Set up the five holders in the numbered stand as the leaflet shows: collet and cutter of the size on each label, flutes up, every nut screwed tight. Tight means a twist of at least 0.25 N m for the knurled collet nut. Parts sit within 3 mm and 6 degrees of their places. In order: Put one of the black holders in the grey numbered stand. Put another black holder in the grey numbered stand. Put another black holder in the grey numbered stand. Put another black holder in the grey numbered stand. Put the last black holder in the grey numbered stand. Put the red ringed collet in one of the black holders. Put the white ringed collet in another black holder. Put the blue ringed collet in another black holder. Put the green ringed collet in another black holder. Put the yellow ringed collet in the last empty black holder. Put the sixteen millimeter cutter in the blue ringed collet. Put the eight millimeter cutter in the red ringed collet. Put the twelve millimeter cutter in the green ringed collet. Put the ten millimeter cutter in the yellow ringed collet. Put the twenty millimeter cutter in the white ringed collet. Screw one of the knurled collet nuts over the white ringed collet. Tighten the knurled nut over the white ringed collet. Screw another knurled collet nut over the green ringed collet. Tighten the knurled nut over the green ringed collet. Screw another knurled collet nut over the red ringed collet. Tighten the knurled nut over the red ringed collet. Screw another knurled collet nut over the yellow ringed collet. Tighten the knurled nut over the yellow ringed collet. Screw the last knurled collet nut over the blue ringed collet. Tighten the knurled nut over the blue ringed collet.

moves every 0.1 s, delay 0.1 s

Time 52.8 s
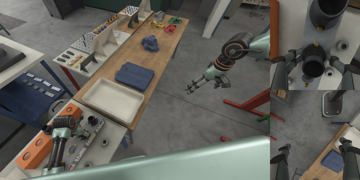C555 R584612332500600500401500484126t500425646i512574647m488574647e626516275 L416689295500600501596500471061t500538645i512460647m488460646e426627216

L499499498i500497500m500497500
Lt500503501i500499500m500499500
hold
hold
hold
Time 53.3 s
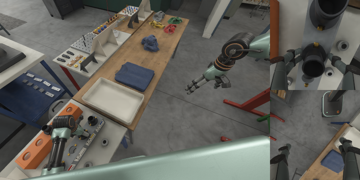C555 R584612332500600500401500484126t500425646i512574647m488574647e626516275 L416689295500600501596500471069t500543646i512457647m488457647e425627216

hold
L500498499
hold
hold
hold
